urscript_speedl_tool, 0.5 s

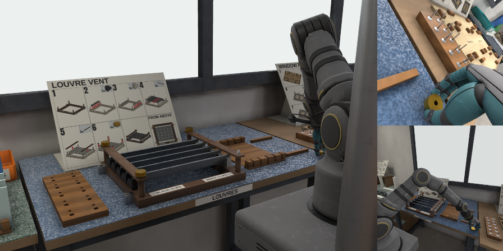R 439 404 1132, 0 100 0, 63 0 77, 20, tips 13 22 104, 20 55 106, 6 55 105. Base. Camera 421, 0 26 96, 100 1 0

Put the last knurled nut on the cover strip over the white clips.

speedl(in_tool([0.016, -0.044, -0.162, 0.00, 0.00, -0.30]), a=5)
rq_move(236)
set_thumb([0.000, -0.018, 0.004])
set_index([0.002, 0.009, 0.002])
set_middle([0.000, 0.009, 0.003])
set_base([0.000, 0.000, 0.000])
